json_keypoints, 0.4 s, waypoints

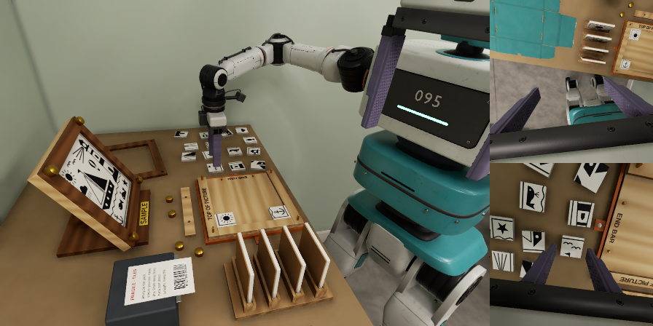R 359 -462 905, -1 0 -100, 26 96 0, 59. L 358 105 1237, 0 0 -100, 0 -100 0, 128. Base. Camera 708 259 1391, -46 -71 -53, -85 52 5
{"right": {"points": [360.3, -462.0, 1025.4, 349.0, -500.6, 905.6, 369.8, -424.1, 905.2]}, "left": {"points": [357.6, 105.0, 1357.2, 357.8, 30.8, 1237.3, 357.6, 178.8, 1237.1]}, "base": [0.0, 0.0, 0.000]}

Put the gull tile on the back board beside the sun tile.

{"right": {"points": [359.3, -461.0, 996.6, 348.8, -499.6, 876.7, 369.6, -423.0, 876.5]}, "left": {"points": [357.8, 104.9, 1357.1, 358.0, 30.8, 1237.2, 357.7, 178.8, 1237.0]}}
